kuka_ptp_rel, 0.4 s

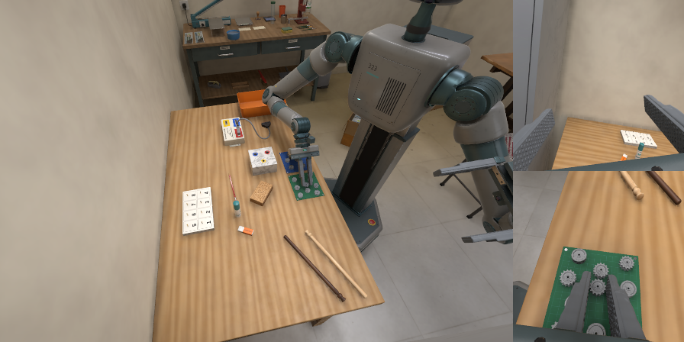R joints 18 43 -61 138 -151 62 13, 377 -43 26, 31 60 -74, 89 -46 0, 23. L joints -1 42 51 144 -91 69 18, 457 379 452, 86 -50 -7, -45 -82 34, 128. Torso joints 737. Base. Camera 932 338 864, -38 -53 -76, -80 61 -2

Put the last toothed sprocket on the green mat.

R: PTP_REL {A1 -0.36, A2 -0.03, A3 0.07, A4 -0.34, A5 -0.31, A6 -0.36, A7 -0.06}
R: GRIP(37.7)
